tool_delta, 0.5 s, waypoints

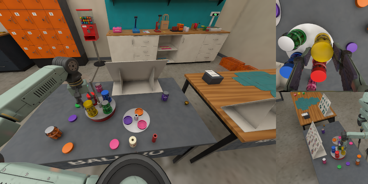R -310 429 372, 0 100 0, -92 0 -39, 52. Base. Camera 1353, 0 68 74, 100 0 0

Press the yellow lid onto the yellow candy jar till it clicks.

R499502520500500500491 B500500500
